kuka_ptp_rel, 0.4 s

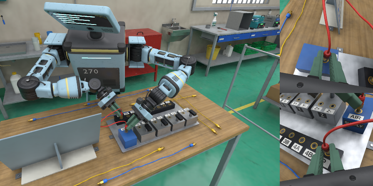R joints 101 14 -97 120 -149 57 62, 395 138 75, 38 67 -64, 86 -51 -1, 14. L joints 114 62 -103 110 -69 31 -36, 524 180 94, 31 -70 -64, -92 -39 -3, 14. Torso joints 426. Base. Camera 1183 157 696, -85 9 -52, 8 100 4

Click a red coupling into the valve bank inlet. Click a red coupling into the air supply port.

R: PTP_REL {A1 -0.94, A2 -0.32, A3 -1.82, A4 -1.80, A5 -1.15, A6 -1.40, A7 0.18}
R: GRIP(0.0)
L: PTP_REL {A1 -1.77, A2 -1.18, A3 -0.56, A4 -1.59, A5 -0.58, A6 -0.72, A7 -0.73}
L: GRIP(0.5)
SET_torso({t1 -0.8})
